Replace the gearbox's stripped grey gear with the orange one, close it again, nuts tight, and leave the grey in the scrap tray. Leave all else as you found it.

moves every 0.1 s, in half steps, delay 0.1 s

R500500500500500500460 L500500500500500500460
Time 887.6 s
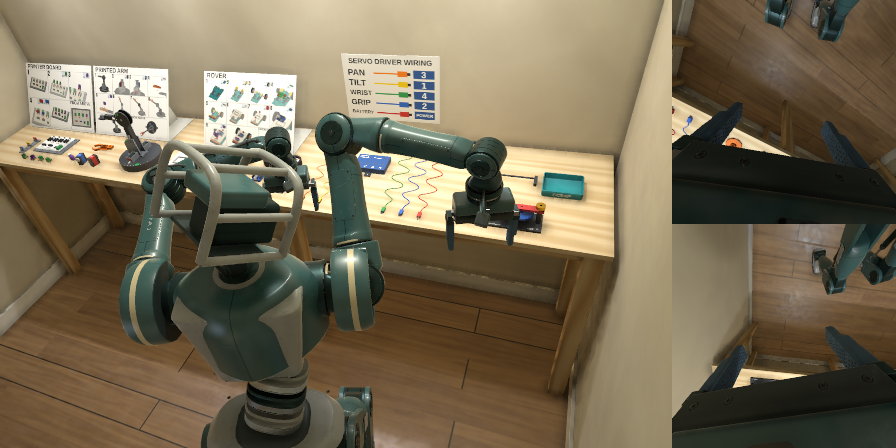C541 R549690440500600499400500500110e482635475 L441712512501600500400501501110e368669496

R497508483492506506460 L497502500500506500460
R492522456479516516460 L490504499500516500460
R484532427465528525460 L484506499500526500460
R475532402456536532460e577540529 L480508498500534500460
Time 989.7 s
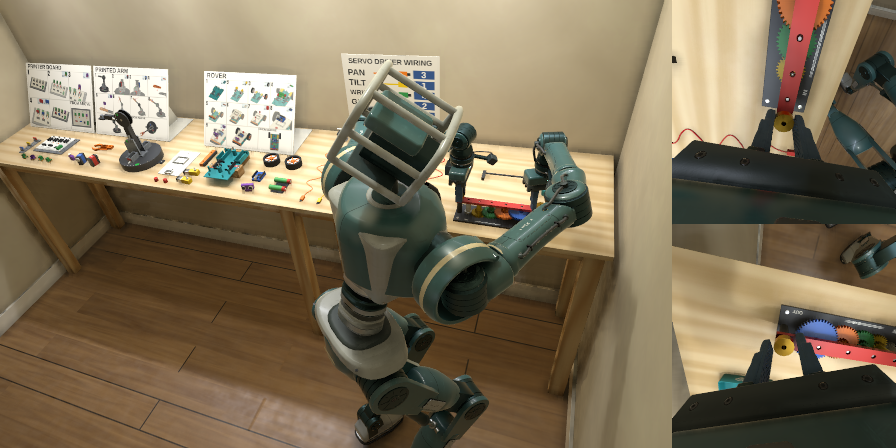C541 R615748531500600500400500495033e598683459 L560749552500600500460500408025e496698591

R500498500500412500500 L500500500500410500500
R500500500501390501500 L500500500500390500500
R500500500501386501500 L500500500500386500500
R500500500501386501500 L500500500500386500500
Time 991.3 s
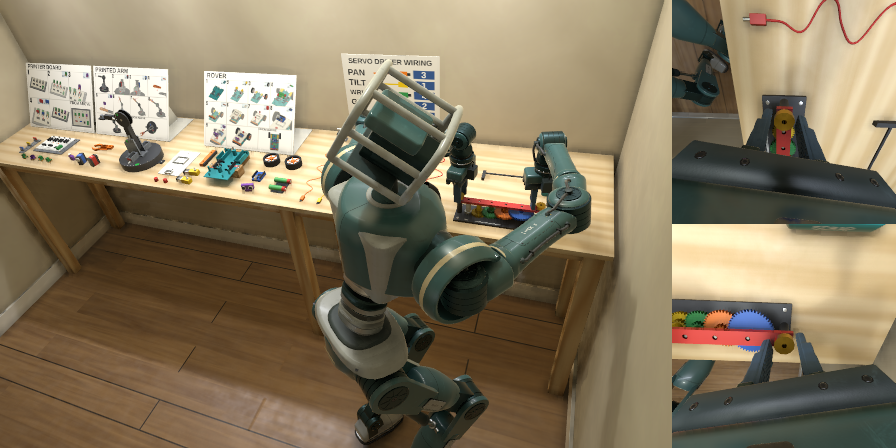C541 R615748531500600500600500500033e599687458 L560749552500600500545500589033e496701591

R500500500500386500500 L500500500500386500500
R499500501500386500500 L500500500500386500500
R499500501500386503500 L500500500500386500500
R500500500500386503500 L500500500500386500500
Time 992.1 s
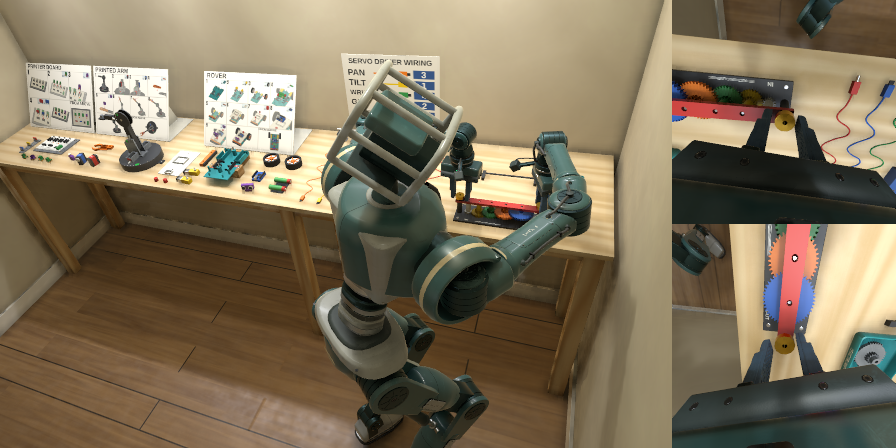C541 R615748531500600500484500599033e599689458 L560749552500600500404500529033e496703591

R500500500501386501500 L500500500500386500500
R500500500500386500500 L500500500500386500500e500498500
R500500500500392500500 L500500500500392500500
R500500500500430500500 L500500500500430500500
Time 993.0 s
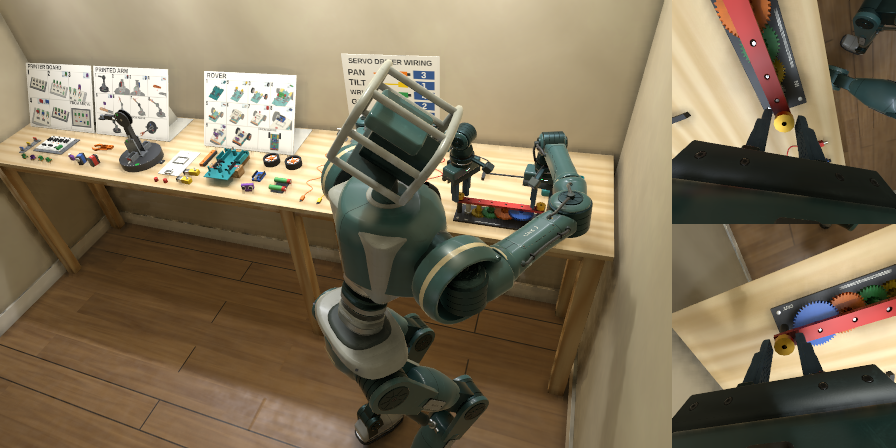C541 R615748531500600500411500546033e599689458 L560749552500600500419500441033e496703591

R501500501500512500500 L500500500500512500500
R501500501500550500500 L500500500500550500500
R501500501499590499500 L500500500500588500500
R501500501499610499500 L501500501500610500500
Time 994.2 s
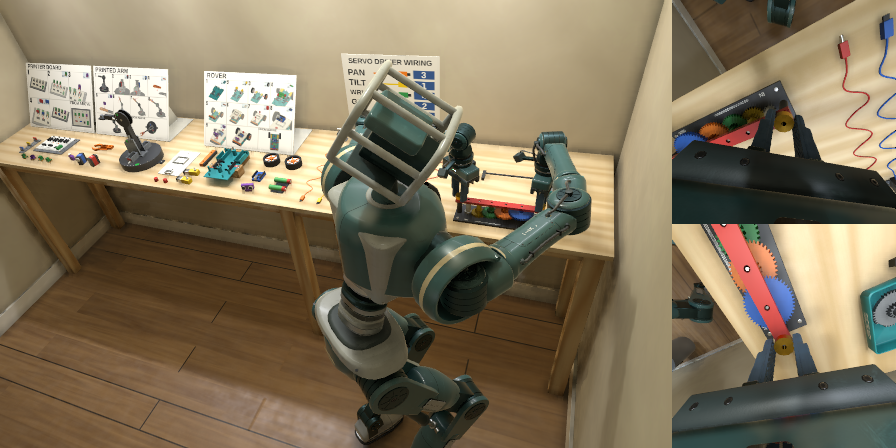C541 R615748531500600501570500571025e599687458 L559749552500600500468500595025e496701591

R503500497499614499500 L504500498499614501500
R501500496497614500500 L504500498499614501500e501494501
R501500496497614500500 L504500498500614500500
R500500497497614500500 L504500498499614499500
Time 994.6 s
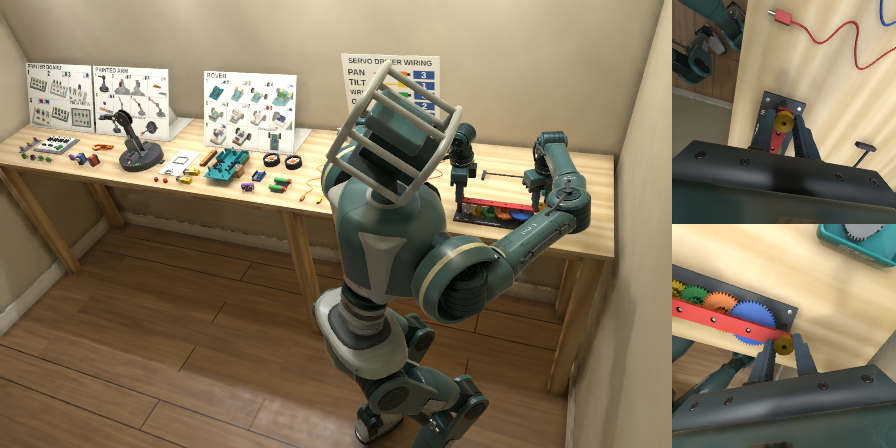C541 R615748531500600501600500508025e599687458 L559749553499600500538500593025e496701591

R500500497497614500500 L504500498499614499500
R500500497499614499500 L503500497499614499500
R500500497499616499500 L503500497499616501500e501492501
R498500496497614500500 L503500497499614501500
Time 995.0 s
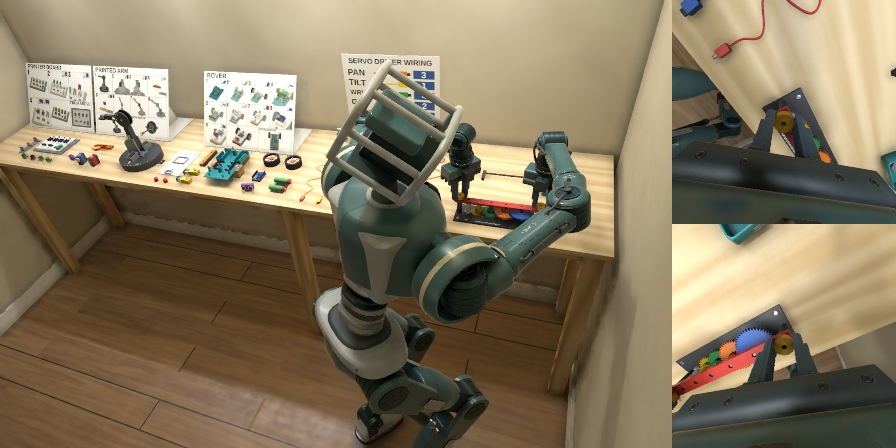C541 R615748531500600501567501425025e599686458 L560749553500600500596500526025e496700591

R498500496497614500500 L503500497499614501500
R500500497497614500500 L501500496499614501500
R499500499497614500500 L501500496499616501500
R499500499497614500500 L501500496499616501500
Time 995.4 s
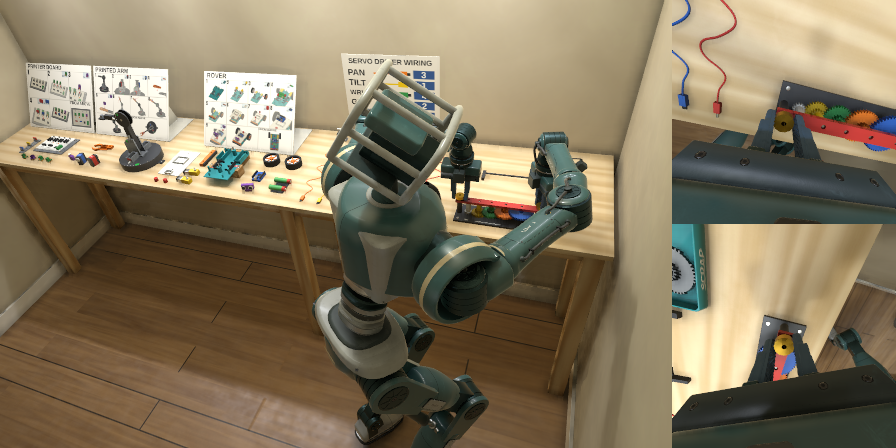C541 R615748531500600501501501400025e599685458 L560749553500600500590500456025e496700591

R499500499497614500500 L500500497499616501500e503494500
R499500499497614500500 L500500497499614501500
R499500499497614500500 L500500497499614501500
R499500499497614500500 L500500497499614501500
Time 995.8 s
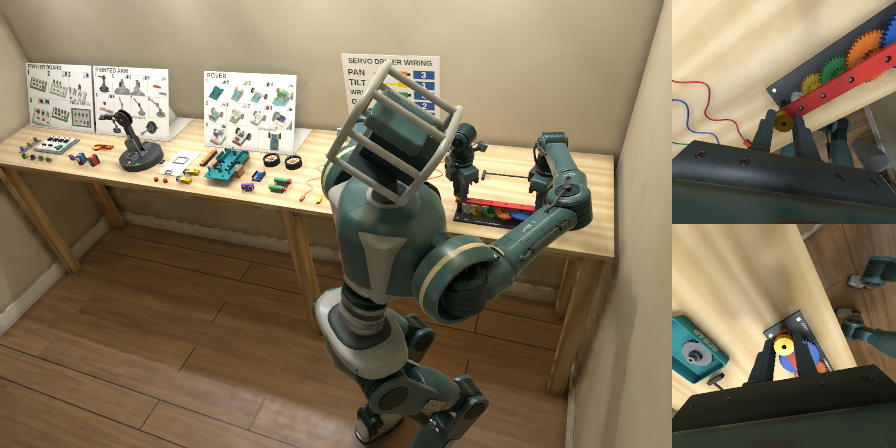C541 R615748531500600501428501431025e599684458 L560749553500600500529500404025e496699591

R500500500497608500500 L499500499499606501500
R500500500497570500500 L499500499499568501500
L500500500500528500500
R500500500500504500500
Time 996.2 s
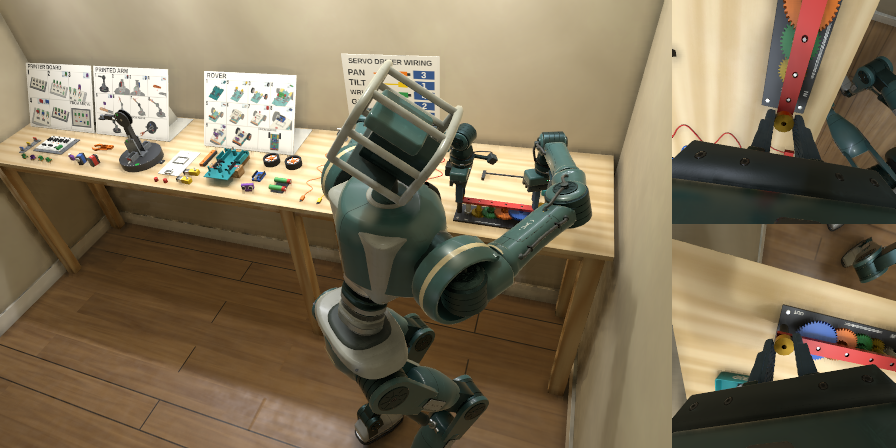C541 R615748531500600500400500494025e598683459 L560749552500600501461500408025e496699591

hold
hold
R500500500500498500510 L500500500499498501510
R500500500500488500508 L500500500500488500508e499494501
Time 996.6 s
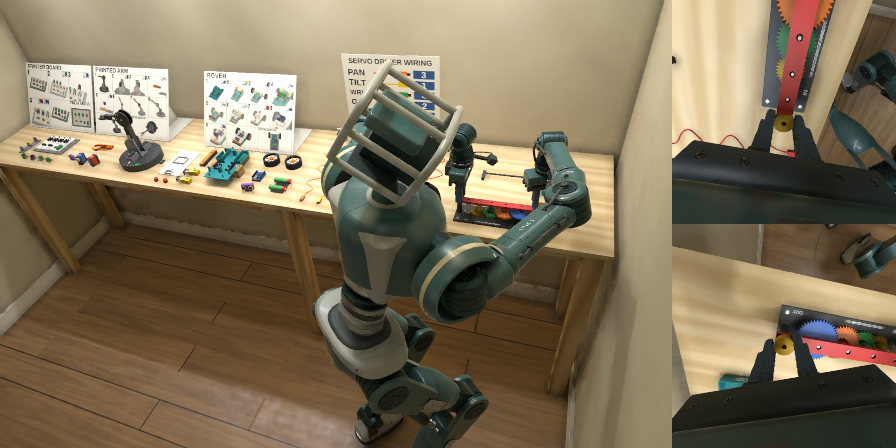C541 R615748531500600500400500495025e598683459 L560749552500600500459500409029e496699591

R500500500501450501500 L500500500500450500500
R500500500501410501500 L500500500500410500500
R501502499501388501500 L500500500499388499500
R500502500500384500500 L500500500501384499500
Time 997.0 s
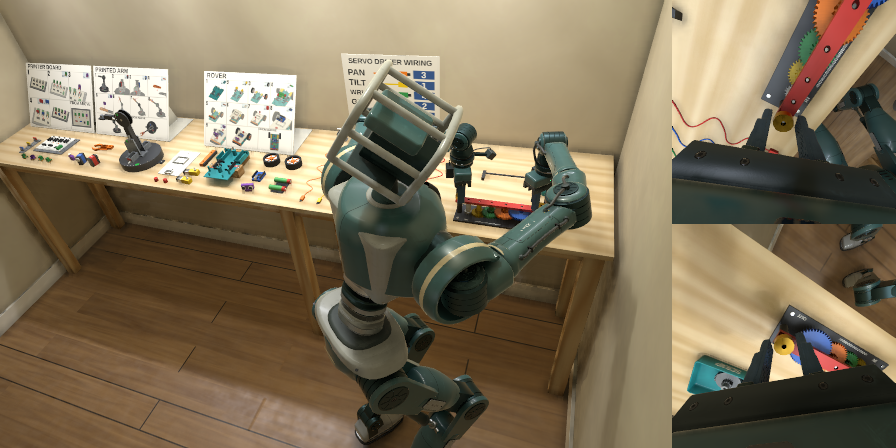C541 R615748531500600500411500454033e598684458 L560749552500600500501500400033e496699591

R500500500500384500500 L500500500500384500500e500498500
R499498501501384501500 L500500500500384500500
R500500500501384501500 L500500500500382500500
R500500500501384501500 L500500500500384500500
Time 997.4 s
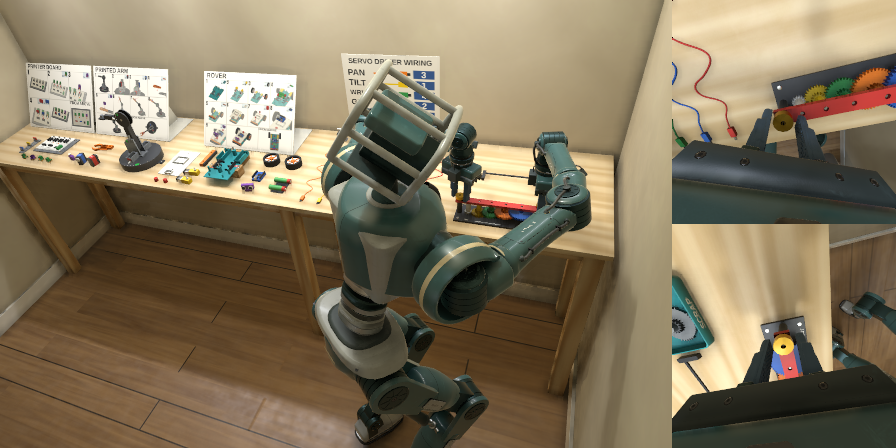C541 R615748531500600500475500403033e599685458 L560749552500600500575500434033e496699591

R500500500500384500500 L500500500500384500500
R500500500500384500500 L500500500500384500500e500498500
R500500500501384501500 L500500500501384501500
R500500500501384501500 L500500500501384501500
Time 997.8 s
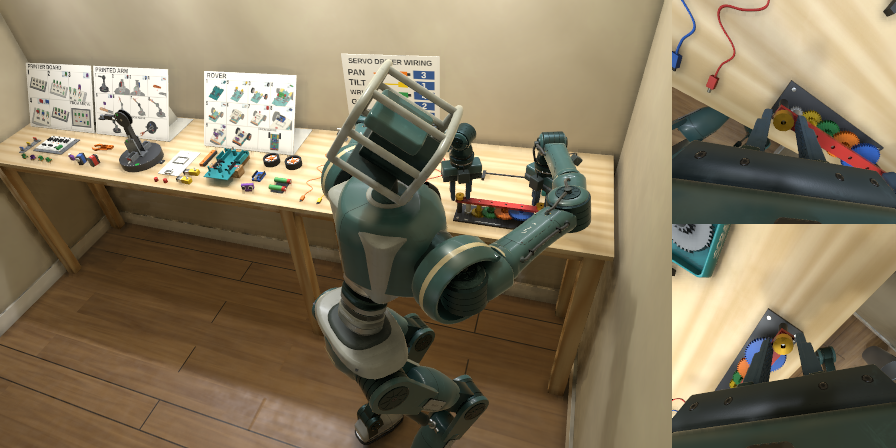C541 R615748531500600500555500416033e599686458 L560749552500600500599500511033e496700591

R500500500501384501500 L500500500500384500500
R500500500500384500500 L500500500501384499500
R500500500500384500500 L500500500501384499500
R500500500501384501500 L500500500500384500500e499496501
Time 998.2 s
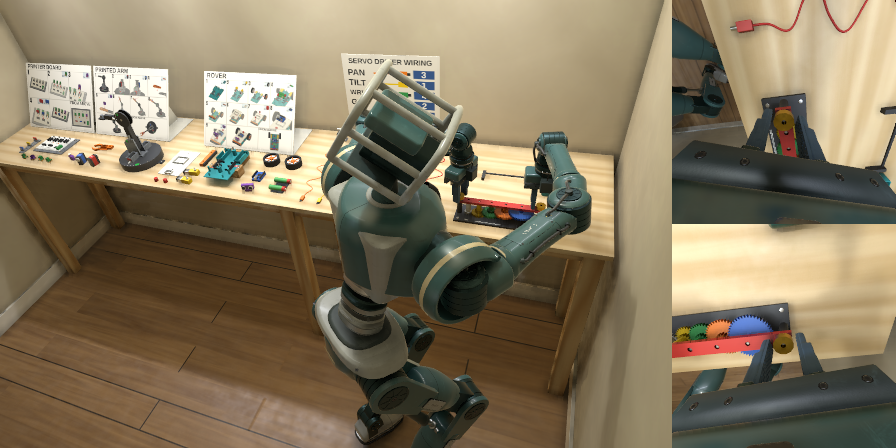C541 R615748531500600500599500484033e599687458 L560749552500600500558500581033e496701591

R499500501501384501500 L500500500500384500500
R500500500501384501500 L500500500500384500500
R500500500500384500500 L500500500500384500500
R500500500500392500500 L500500500500392500500
